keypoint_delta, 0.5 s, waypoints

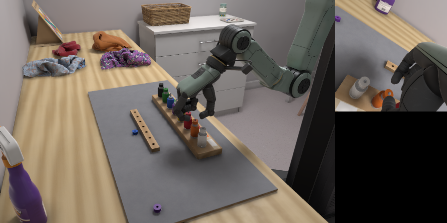R 80 422 712, 1 100 -5, -96 0 -28, 15, tips 22 31 129, 23 79 131, 8 52 84, -13 49 75. Camera 512, 0 48 88, 100 0 0

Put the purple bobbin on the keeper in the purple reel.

R459503399496499499504499502t500501500i500500500m500500505r500499505
